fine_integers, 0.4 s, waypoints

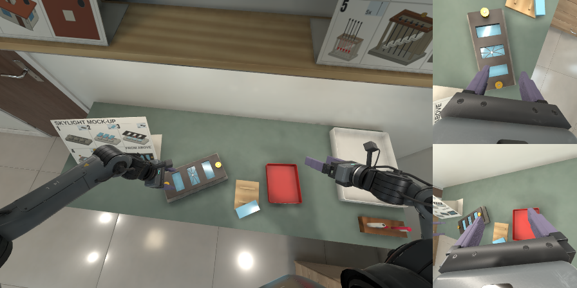R 275 -435 353, 67 13 -73, -20 -92 -34, 94. L 441 92 215, -13 -38 -91, -95 33 0, 64. Base. Camera 215 -21 978, 37 -14 -92, -36 -93 0
27454,-43529,35300,-26692,4518,-9931,9400,44125,9179,21534,16134,-22622,3412,6422,0,0,0

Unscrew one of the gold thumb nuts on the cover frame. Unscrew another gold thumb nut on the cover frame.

27433,-43521,35296,-26688,4514,-9926,9400,45684,12809,14989,17287,-25080,1001,5223,5,27,-1
